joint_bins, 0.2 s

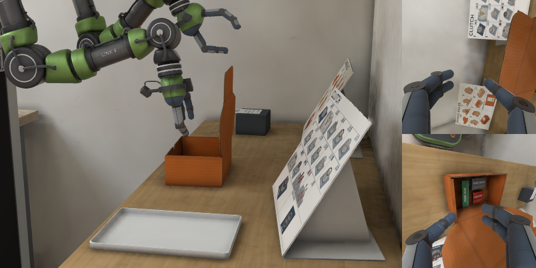R joints -7 8 101 -11 -99 -88, 544 -113 1051, 12 51 -85, -15 86 49, 45, tips 0 -32 145, 12 30 147, -12 31 147. L joints -23 14 119 -7 -108 19, 627 51 1257, 91 -4 -42, -42 -4 -91, 55, tips 0 36 145, 12 -36 147, -12 -35 147. Torso joints 824. Base. Camera 904 -1536 1367, -21 95 -23, 98 22 -1

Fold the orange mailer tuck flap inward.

128 126 110 128 148 132 79 128 130 128 128 127 128 128 127 128 129 126 115 131 129 131 111 128 128 128 128 128 128 128 128 128 128 128 128 128
